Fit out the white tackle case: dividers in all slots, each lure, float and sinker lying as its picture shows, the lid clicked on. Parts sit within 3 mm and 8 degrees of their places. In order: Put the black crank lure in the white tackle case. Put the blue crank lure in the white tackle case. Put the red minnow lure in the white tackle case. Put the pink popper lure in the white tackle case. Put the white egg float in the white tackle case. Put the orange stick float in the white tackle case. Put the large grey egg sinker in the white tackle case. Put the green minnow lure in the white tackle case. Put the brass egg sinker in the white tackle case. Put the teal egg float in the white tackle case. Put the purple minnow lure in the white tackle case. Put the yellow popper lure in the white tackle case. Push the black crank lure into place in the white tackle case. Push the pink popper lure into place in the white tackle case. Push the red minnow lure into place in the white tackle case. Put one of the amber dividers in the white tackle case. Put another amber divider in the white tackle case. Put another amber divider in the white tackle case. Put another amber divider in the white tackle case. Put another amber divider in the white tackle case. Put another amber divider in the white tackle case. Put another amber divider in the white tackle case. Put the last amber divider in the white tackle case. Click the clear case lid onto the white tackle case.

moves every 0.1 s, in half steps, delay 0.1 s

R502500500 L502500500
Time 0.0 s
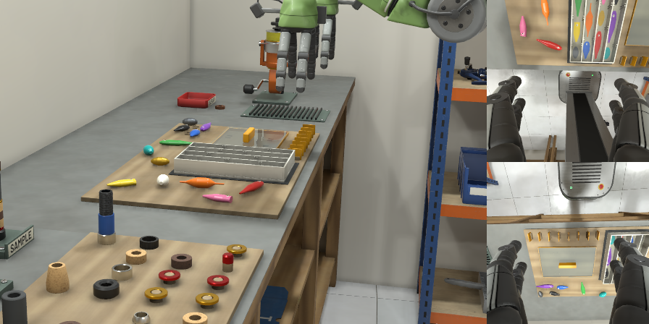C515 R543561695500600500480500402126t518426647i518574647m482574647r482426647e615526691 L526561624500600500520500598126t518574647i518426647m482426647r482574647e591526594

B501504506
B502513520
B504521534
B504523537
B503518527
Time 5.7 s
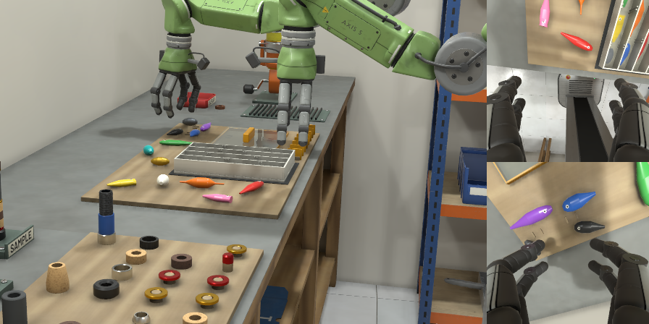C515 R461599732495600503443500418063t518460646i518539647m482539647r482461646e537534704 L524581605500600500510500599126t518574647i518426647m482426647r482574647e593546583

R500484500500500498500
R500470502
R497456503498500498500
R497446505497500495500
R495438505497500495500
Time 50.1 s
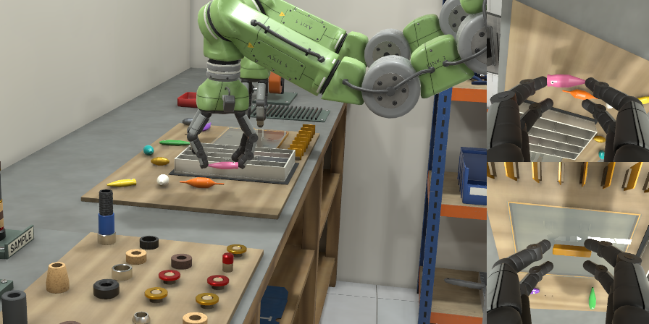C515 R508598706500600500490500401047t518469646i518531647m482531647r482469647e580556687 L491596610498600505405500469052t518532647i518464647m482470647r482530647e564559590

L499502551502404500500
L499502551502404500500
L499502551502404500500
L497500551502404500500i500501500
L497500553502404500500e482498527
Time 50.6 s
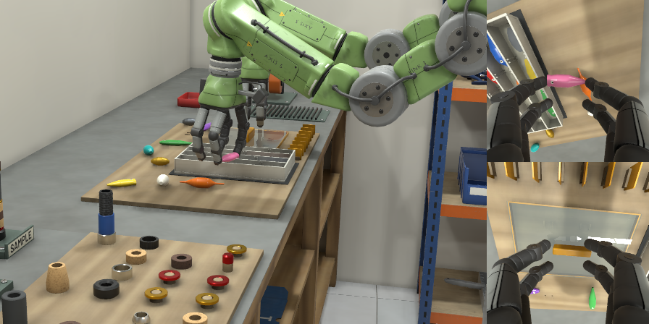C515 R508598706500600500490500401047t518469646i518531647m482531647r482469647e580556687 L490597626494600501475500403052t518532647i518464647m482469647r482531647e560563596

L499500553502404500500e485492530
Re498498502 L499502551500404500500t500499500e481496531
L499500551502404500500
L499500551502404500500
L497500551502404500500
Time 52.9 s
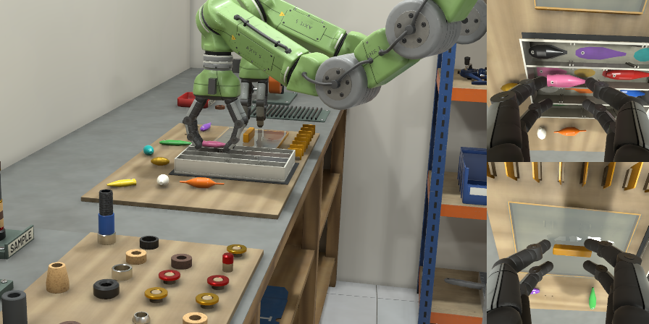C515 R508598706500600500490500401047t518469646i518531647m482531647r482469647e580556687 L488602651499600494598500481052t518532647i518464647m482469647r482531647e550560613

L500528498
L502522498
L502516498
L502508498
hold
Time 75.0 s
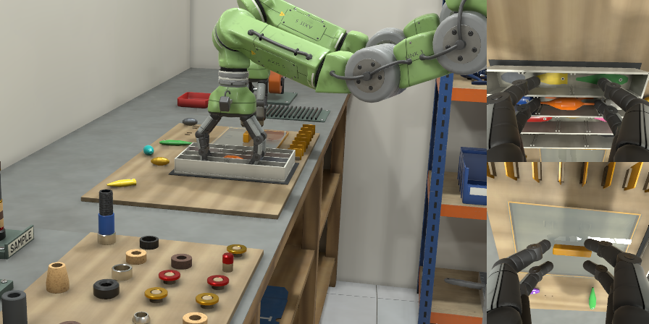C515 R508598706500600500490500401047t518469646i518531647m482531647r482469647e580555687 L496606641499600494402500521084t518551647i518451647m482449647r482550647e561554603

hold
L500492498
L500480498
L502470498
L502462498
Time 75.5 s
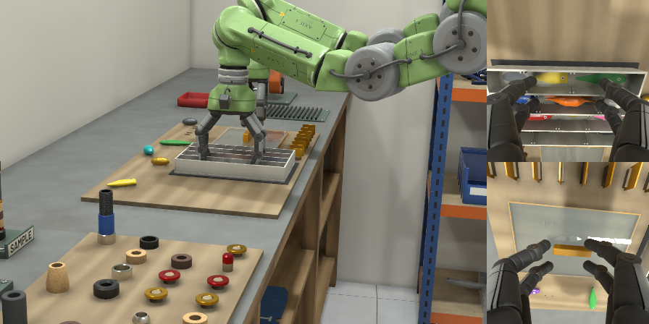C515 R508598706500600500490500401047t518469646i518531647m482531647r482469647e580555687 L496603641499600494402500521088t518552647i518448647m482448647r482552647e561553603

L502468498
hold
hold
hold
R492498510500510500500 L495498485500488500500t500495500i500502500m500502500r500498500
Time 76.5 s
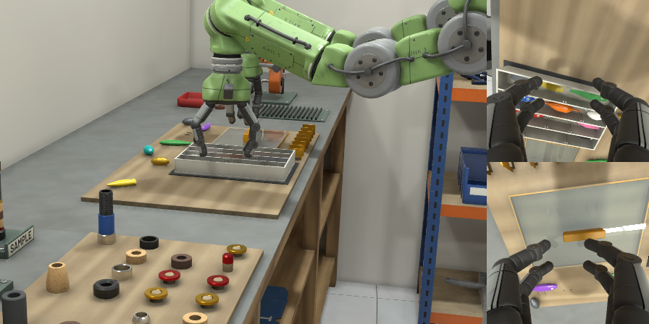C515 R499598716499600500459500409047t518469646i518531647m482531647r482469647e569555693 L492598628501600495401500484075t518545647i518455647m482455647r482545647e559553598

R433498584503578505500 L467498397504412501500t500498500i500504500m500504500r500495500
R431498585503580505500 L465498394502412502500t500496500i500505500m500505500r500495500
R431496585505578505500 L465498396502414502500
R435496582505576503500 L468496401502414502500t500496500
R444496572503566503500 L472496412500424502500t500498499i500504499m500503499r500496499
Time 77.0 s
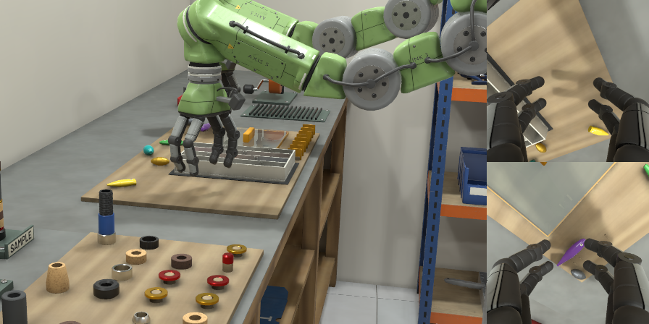C515 R478599741499600503406500465047t518469646i518531647m482531647r482469647e549547707 L482598598501600500452501412067t518542647i518460647m482460647r482540647e555556588

R452498559503556505500 L477498426500436502500t500498499i500504499m500504499
R465498541503542505500 L484498443500454502500i500502500m500502500r500499500
R478496528503528503500 L490498461500468502500t500499500i500498500m500499500r500502500
R491496514503514503500 L496498481500484502500
L501498494m500498500r500502500
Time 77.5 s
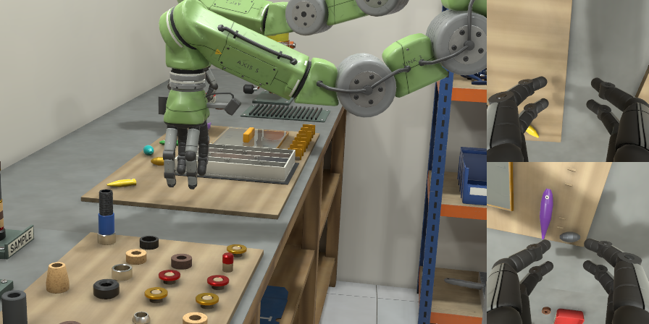C515 R469598752499600505400499499047t518469646i518531647m482531647r482469647e539536713 L477598585500600501490501401063t518540646i518462646m482462646r482538646e552556583

hold
hold
R502498498500500500500
hold
hold
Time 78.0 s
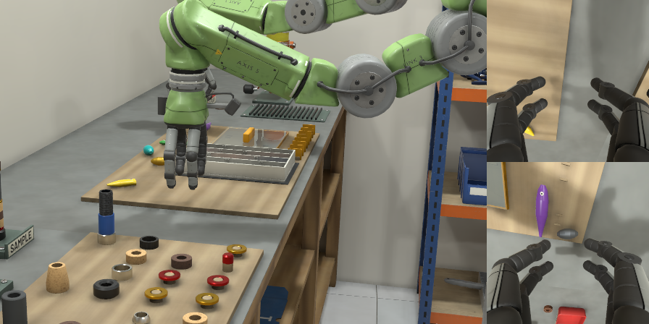C515 R469598752498600506400498500047t518469646i518531647m482531647r482469647e539537713 L477598585500600500490500401064t518540646i518460646m482461646r482539646e552556583

R503498497 L502500500
hold
hold
hold
R502516498
R502532500500502500500
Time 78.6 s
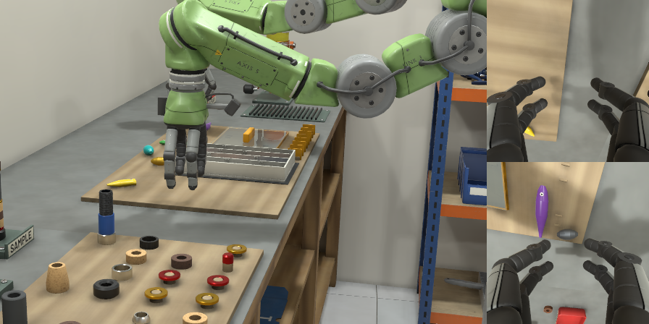C515 R469599752498600506400498500047t518469646i518531647m482531647r482469647e539537713 L477598585500600500490500401064t518540646i518460646m482461646r482539646e552557583

R502536498
R502532498
R502526498
R504518499
R504508499
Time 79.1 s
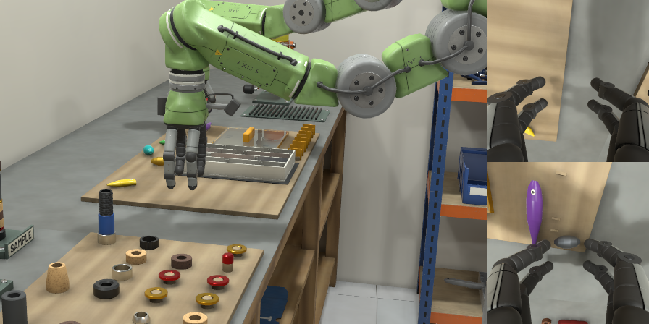C515 R469608752499600506400499501047t518469646i518531647m482531647r482469647e539537714 L477598585500600500490500401064t518540646i518460646m482461646r482539646e552557583

hold
hold
Rt500505500i500495500m500495500r500505500
hold
Ri500495500m500495500r500505500
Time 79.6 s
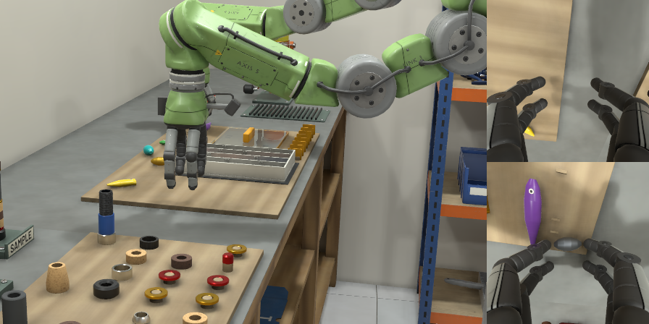C515 R469609752499600506400499501040t518472646i518528647m482528647r482472647e539537714 L477598585500600500490500401064t518540646i518460646m482461646r482539646e552557583

Ri500499500m500499500r500501500
Rt500504500i500494499m500494499r500505499
Rt500506499i500491498m500491498r500509498
R502492498
R502482498t500507499i500491498m500494499r500506499
R502464498t500507498r500504499
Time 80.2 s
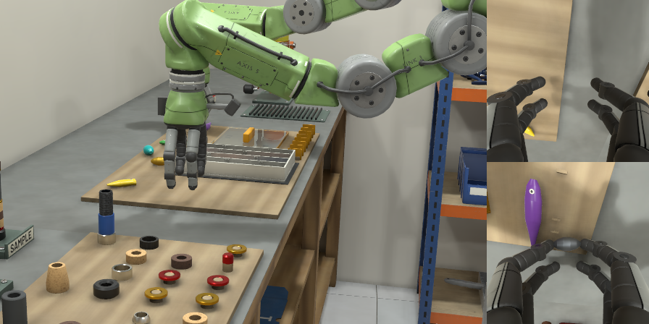C515 R469608752499600506400499500034t518474647i518524646m482518645r482482645e539537714 L477598585500600500490500401064t518540646i518460646m482461646r482539646e552557583

R503446497i500492498m500499500r500501500
R509442475500486500500t500505499i500494499m500502501r500498501
R521456439500460500500t500503499i500495499m500503501r500497501
R530476408500440500500i500496499m500504501r500496501
R534490391500428498500t500502500
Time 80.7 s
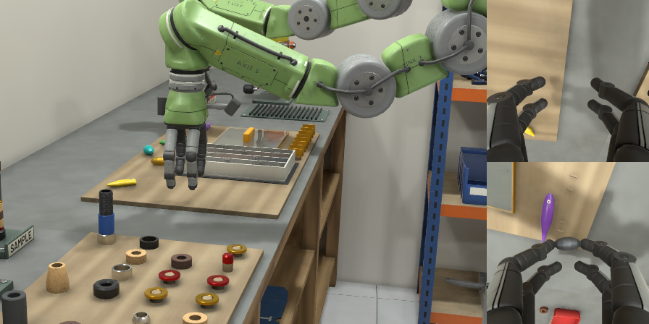C515 R472597744496600506402498481034t518475647i518525647m482518646r482482645e545545707 L477598585500600500490500401064t518540646i518460646m482461646r482539646e552557583

R537498383500420498500i500497500m500503501r500497501
R538502381498418498500i500497499m500502500
R536502381498418498500e546520447 Le496502499
R536502381498420498500i500497499m500501500r500499500
R537502383498420498500t500502499r500499500
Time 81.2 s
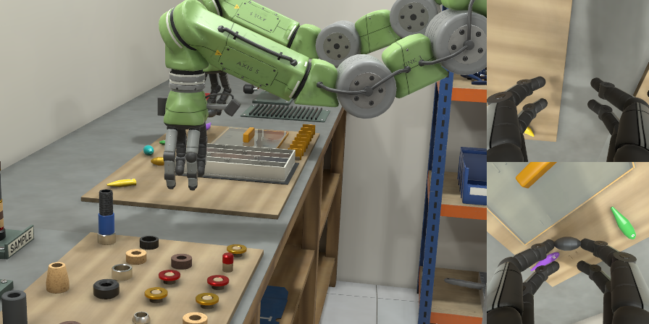C515 R481596713494600503440498420035t518474647i518525647m482522646r482479646e559554691 L477598585500600500490500401064t518540646i518460646m482461646r482539646e552557583

R538504381498418498500
R536504381498418500500m500501500r500499500
R535504383498420500500t500503499i500495499m500499500r500501500
R537502383498420498500t500505499i500493498m500496499r500504499
R537500383498420498500t500506499i500492498m500495499r500506499
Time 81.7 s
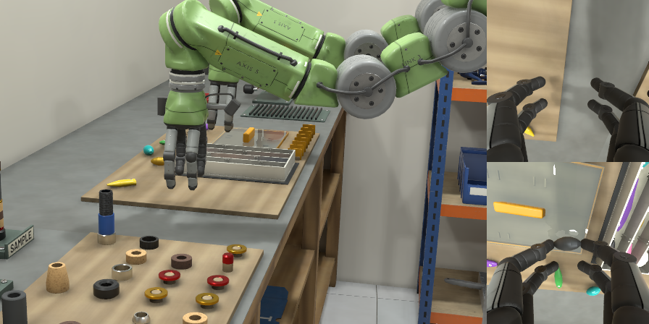C515 R492597678494600498519499402035t518474647i518525647m482521646r482479646e570556680 L477598585500600500490500401064t518540646i518460646m482461646r482539646e552557583

R537502385498420500500r500504499
R535502385498420500500t500504499i500494499m500499500r500501500
R535502385498420500500t500503499i500495499m500502500r500498500
R535502387498422500500i500496499r500497500
R532500396498428500500t500502499m500503500r500497500
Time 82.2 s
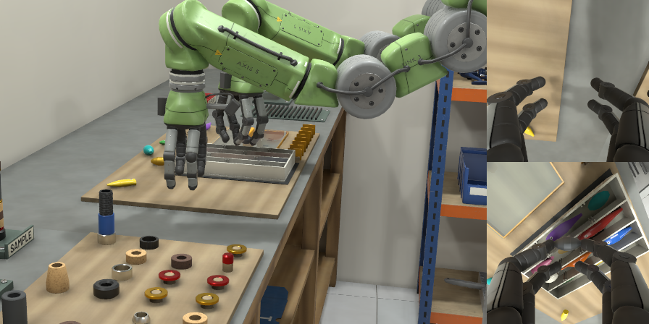C515 R502598647498600494581499441035t518474647i518525647m482519645r482481645e575555672 L477598585500600500490500401064t518540646i518460646m482461646r482539646e552557583

R529500410498438500500i500497500m500503501r500497501
R523500429498452500500
R517500450498466500500t500505499i500494499m500498500r500502500 L502498500
R511498470498478500500i500492498m500496499r500504499
Rr500503499
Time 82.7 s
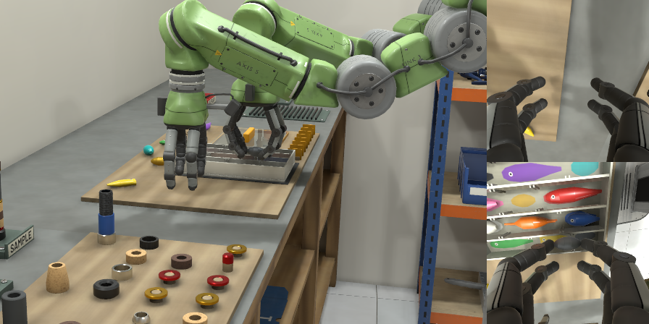C515 R508598629501600494598498479034t518475647i518525647m482520646r482480646e575554666 L477598585500600500490500401064t518540646i518460646m482461646r482539646e552557583

Rt500503499i500494498m500499500r500501500
Ri500495498m500502500r500498500
Ri500496499m500503501
R502506500t500502500i500497500m500503501r500497501
R500522502t500503499i500496499m500501500r500499500
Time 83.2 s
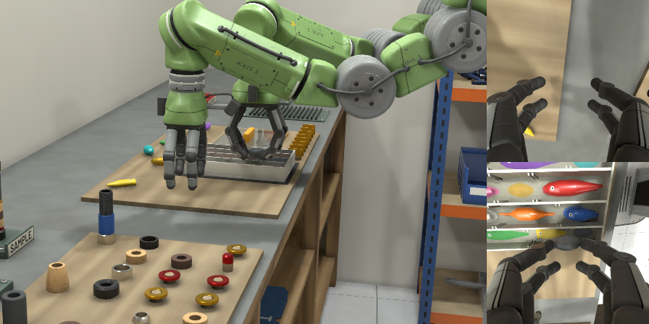C515 R508599629501600493598498480035t518474647i518525647m482521646r482479646e575554666 L477598585500600500490500401064t518540646i518460646m482461646r482539646e552557583

R500530502500502502500t500504499i500494499m500499500r500501500
R500530502t500503499i500495499m500499500r500501500
R502524500
R502518500i500496499r500499500
R502512500m500501500
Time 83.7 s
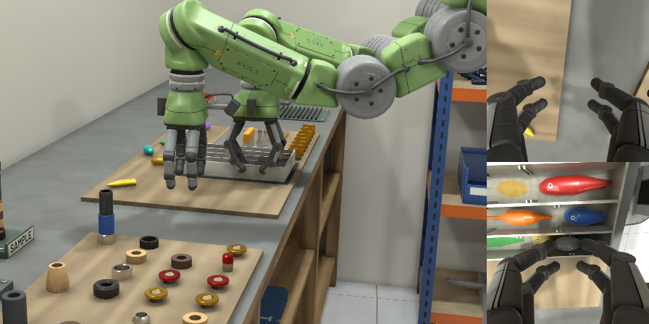C515 R508606629500600493598498479035t518474647i518525647m482520646r482480646e576558667 L477598585500600500490500401064t518540646i518460646m482461646r482539646e552557583

Ri500497499
Rt500502500r500499500
Rt500503500i500495499r500501500
Rt500504499i500494498m500498499
Rt500502499i500497499m500499500r500501500
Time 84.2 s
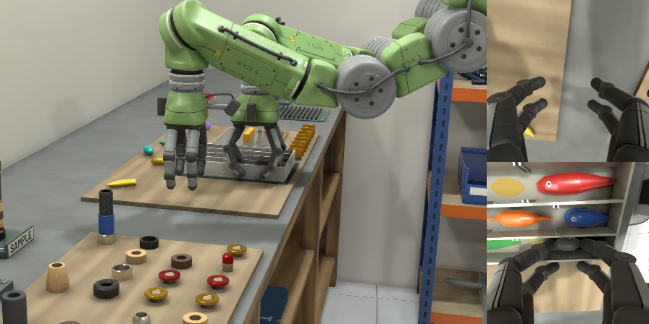C515 R507607629500600493598498479035t518474647i518525647m482521646r482479646e576558667 L477598585500600500490500401064t518540646i518460646m482461646r482539646e552557583

Rt500500499i500501500m500501500r500499500
Rt500499500r500498500
Rt500498500i500502500m500503500r500497500
Rt500497500i500502500m500503500r500497500
Rt500497500i500503500m500504500r500496500
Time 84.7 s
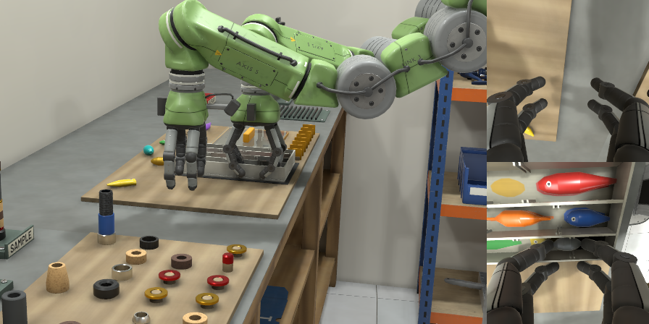C515 R507607629500600493598498479038t518473647i518527647m482522646r482477646e576558667 L477598585500600500490500401064t518540646i518460646m482461646r482539646e552557583

Rt500499500m500506500r500495500
Rm500505501r500495501
R504498501501500496500
R504496501498500489500
R504494501496498483500m500501500r500499500
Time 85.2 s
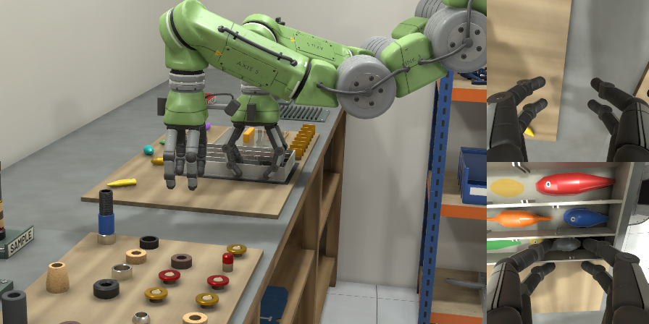C515 R508607629504600493598495479043t518471647i518529647m482529647r482471647e574557666 L477598585500600500490500401064t518540646i518460646m482461646r482539646e552557583

R506494501495498476500
R508492502494498470500
R510490500491498465500
R508490502491500465500
R508490502492500470500
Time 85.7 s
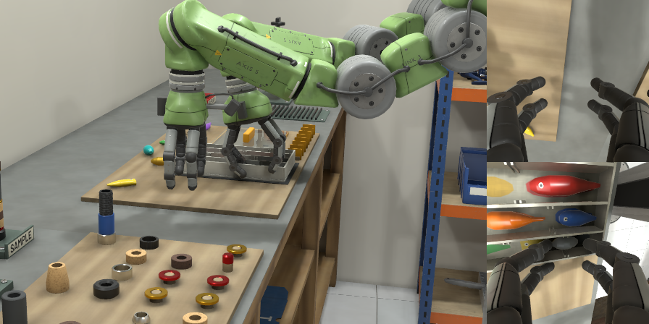C515 R510605629529595488593469482043t518471647i518530647m482529647r482471647e562549665 L477598585500600500490500401064t518540646i518460646m482461646r482539646e552557583

R510492500494498478500
R515494499497498487500
R517496497499500494500
R519498498e506490499 Le498502500
R516498499
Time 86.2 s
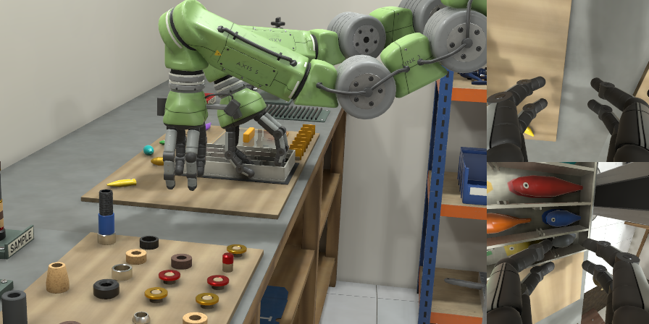C515 R514604628543589485588455483043t518471647i518529647m482529647r482471647e559545664 L477598585500600500490500401064t518540646i518460646m482461646r482539646e552557583

hold
R502490500
R498476502
R498466502
R500460500
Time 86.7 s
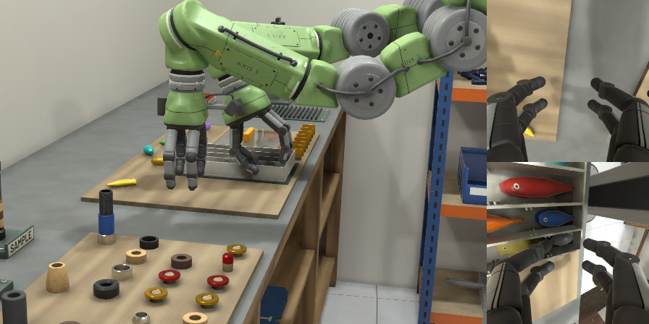C515 R514599628543589485588455483043t518471647i518530647m482529647r482471647e560542664 L477598585500600500490500401064t518540646i518460646m482461646r482539646e552557583

R502468500e496466499 Le498502500
hold
R502496502
hold
hold
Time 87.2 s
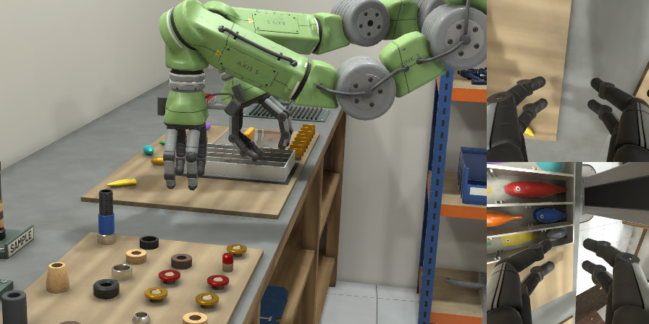C515 R514595628543589485588455483043t518471647i518530647m482529647r482471647e560537664 L477598585500600500490500401064t518540646i518460646m482461646r482539646e551557583

R493494513500498502500t500495500i500505500m500505500r500494500
R484488529501498506500t500489500i500511500m500511500r500489500
R470490547502498511500t500484500i500515500m500516500r500484500
R458496563503496513500t500483500i500518500m500518500r500483500
R444500578503494515500t500485500i500516500m500516500r500485500
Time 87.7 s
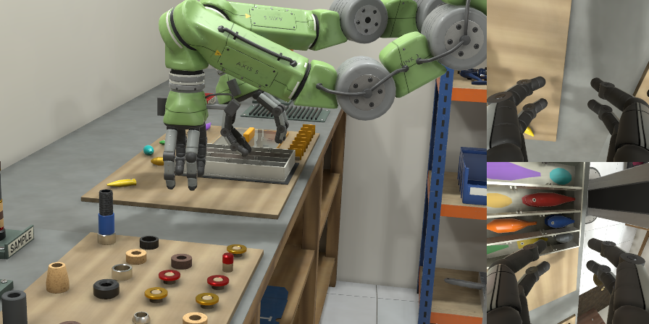C515 R508594635538591487590460484069t518457647i518542647m482542647r482458647e558535667 L477598585500600500490500401064t518540646i518460646m482461646r482539646e551557583

R436504589504494519500t500491500
R432508596504494521500
R432508598504492521500
R430506597503492523500
R430506597503494523500
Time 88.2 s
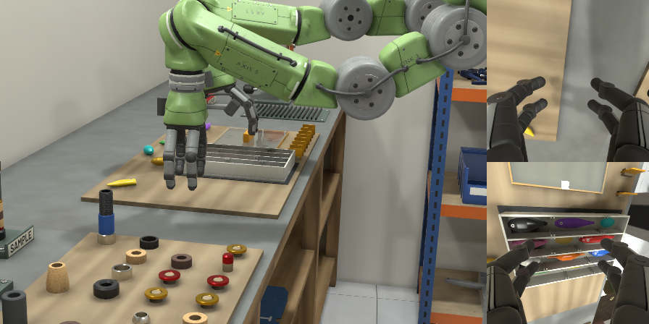C515 R489596660523597491597476490093t518445647i518555647m482555647r482446647e551536676 L477598585500600500490500401064t518540646i518460646m482461646r482539646e552557583

R432506596503494523500
R433506594504494521500
R442504582504494519500
R450504569503494517500
R464504552501496515500
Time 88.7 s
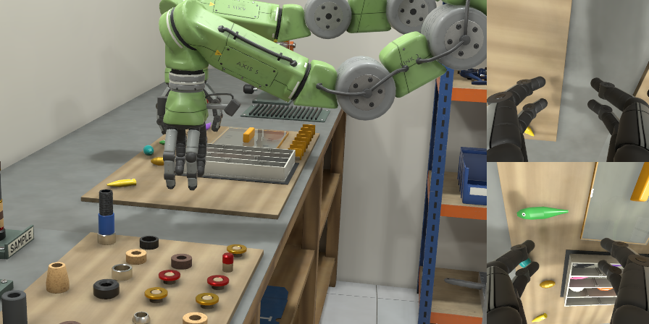C515 R469598686505600494600495496093t518445647i518555647m482555647r482446647e544536685 L477598585500600500490500401064t518540646i518460646m482461646r482539646e552557583

R476500536502498511500
R490500516
hold
R502498498500500502500
hold
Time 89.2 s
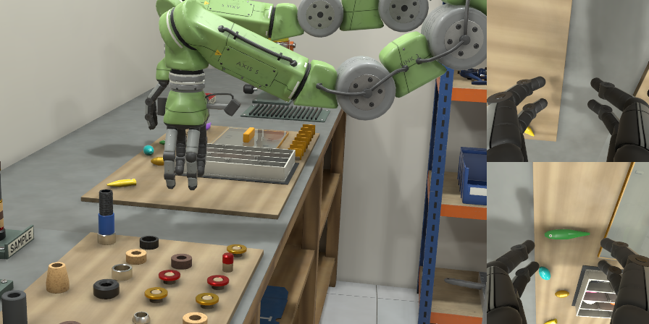C515 R465598691500600494600499496093t518445647i518555647m482555647r482446647e543536687 L477598585500600500490500401064t518540646i518460646m482461646r482539646e552557583

R502502500e496510501 Le492510500
R502516500
R502532498
R502536498
R504536499
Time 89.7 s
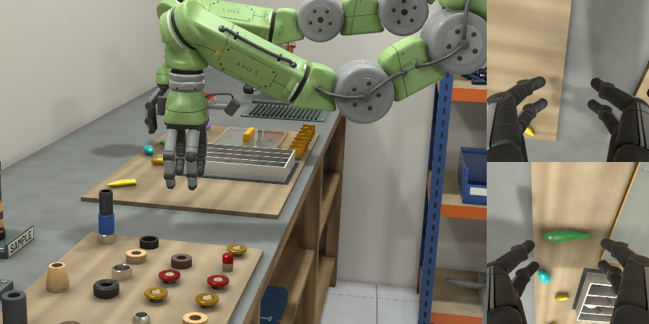C515 R465604690500600494600500496093t518445647i518555647m482555647r482446647e543539687 L477598585500600500490500401064t518540646i518460646m482461646r482539646e551559583

R502526500
R502518500
R502508500
hold
hold
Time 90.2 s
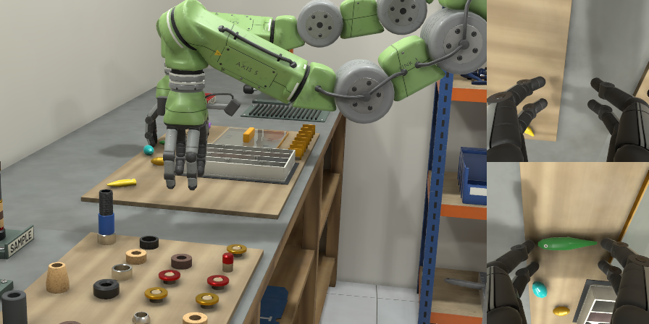C515 R465609690500600494600500496094t518445647i518555647m482555647r482446647e542541687 L477598585500600500490500401064t518540646i518460646m482461646r482539646e551559583

Rt500504500i500499500m500498500r500502500
Rt500506500i500497500m500496500r500504500
hold
Ri500496500m500496500r500504500
Ri500496500m500496500r500504500
Ri500496500m500496500
Rt500502500i500496500
Rt500501500m500497500r500503500
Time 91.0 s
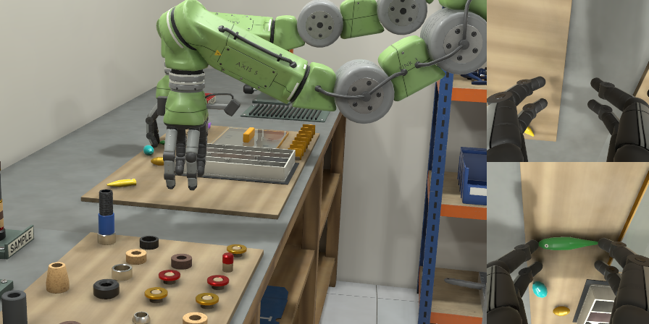C515 R465609690500600494600500496082t518452647i518550647m482547647r482453647e542541687 L477598585500600500490500401064t518540646i518460646m482461646r482539646e551559583

Ri500497500m500497500r500504500
Rt500501500i500496500m500497500r500504500
Rt500502500m500497500r500503500
Rt500503500i500496500m500497500r500503500
Rt500504500i500496500
Rt500503500i500497500m500499500r500501500
R502488500t500502500r500499500
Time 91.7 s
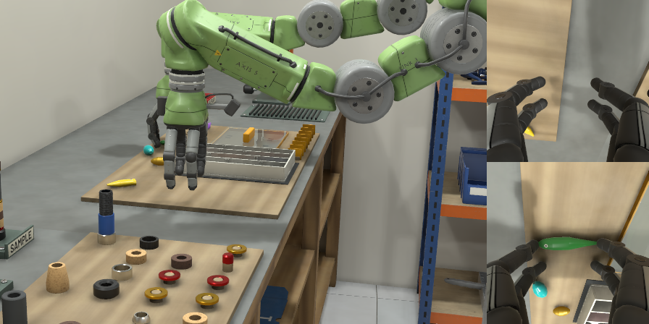C515 R465609690500600494600500496081t518452647i518549647m482543647r482458647e542541687 L477598585500600500490500401064t518540646i518460646m482461646r482539646e551559583

R504476501m500501500
R504458499i500498500
R506448493t500501500
R514450464500504500500m500501500r500499500
R524464434500506500500
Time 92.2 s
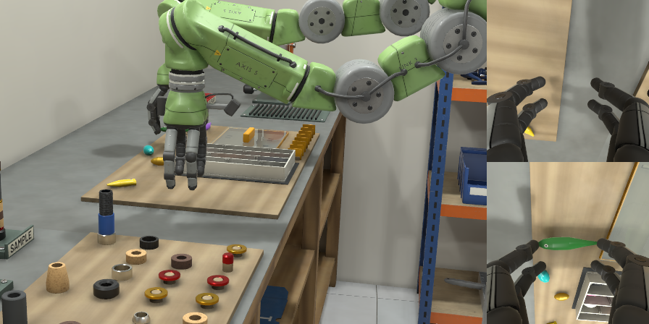C515 R466598687499600494600500495081t518452647i518549647m482543647r482457647e544539685 L477598585500600500490500401064t518540646i518460646m482461646r482539646e551559583

R534482407500508500500
R537496393500508498500m500501500
R540504390500508498500
R540504390498508500500
R540504390498510500500
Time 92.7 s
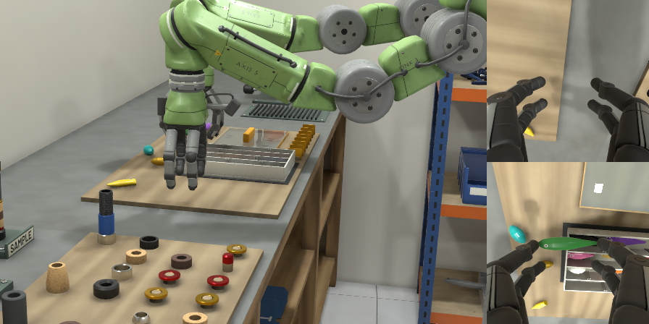C515 R478597656499600494599501487082t518452647i518549647m482544647r482457647e554544674 L477598585500600500490500401064t518540646i518460646m482461646r482539646e551559583

R539504396498510500500
R534504409500508500500
R527502424500506500500
R520502443
R516500463498502500500
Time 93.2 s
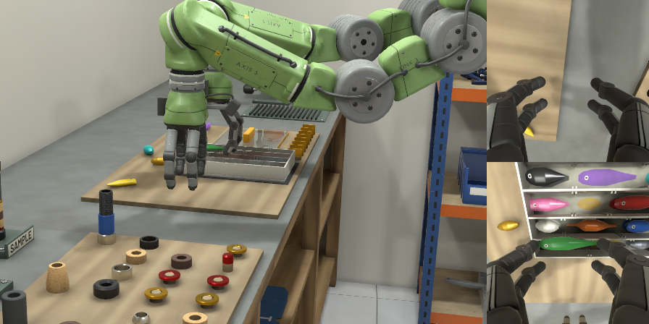C515 R485598636498600495598501481082t518452647i518549647m482544647r482457647e558547665 L477598584500600500490500401064t518540646i518460646m482461646r482539646e551559583

R510500482
hold
R502498502498500500500
hold
R502500502
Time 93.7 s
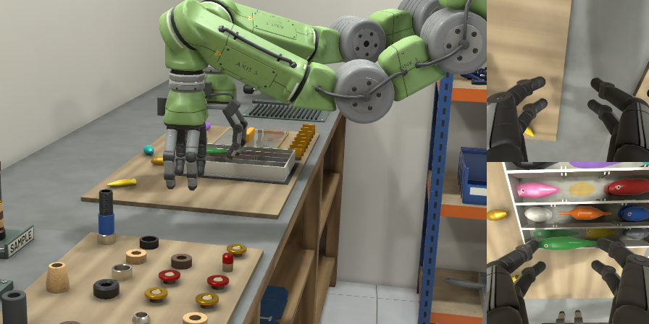C515 R486598634499600494598500480082t518452647i518549647m482544647r482457647e559547664 L477598585500600500490500401064t518540646i518460646m482461646r482539646e551559583

R502514500
R502528500
R504532501
R502526502
R502522502
